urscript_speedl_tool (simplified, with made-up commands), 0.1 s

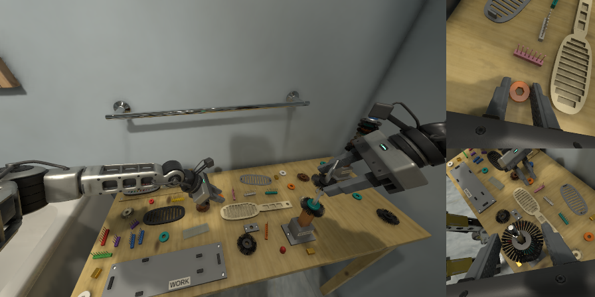R 229 248 237, -64 74 20, 30 0 95, 57. L -13 470 364, 63 75 21, 31 0 -95, 28. Base. Camera 1246, 0 58 82, 100 0 0

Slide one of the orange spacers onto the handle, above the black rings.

right: speedl(in_tool([-0.124, 0.000, 0.142, 0.00, 0.00, 0.00]), a=5)
right: rq_move(132)
left: speedl(in_tool([0.067, 0.006, -0.070, 0.00, 0.00, 0.00]), a=5)
left: rq_move(201)
set_base([0.000, 0.000, 0.00])
